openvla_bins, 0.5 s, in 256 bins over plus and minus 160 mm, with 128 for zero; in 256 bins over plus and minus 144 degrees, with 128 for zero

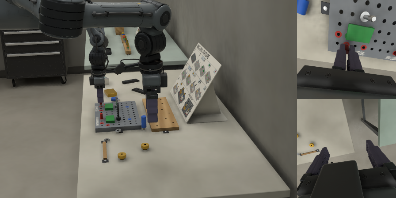R 9 36 1275, 2 93 35, 4 35 -93, 94. L -231 2 2080, 2 93 35, 12 35 -93, 10. Base. Camera 793, -2 -93 -35

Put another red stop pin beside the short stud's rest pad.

128 128 128 128 128 128 255 128 137 131 128 128 128 1 128 128 128
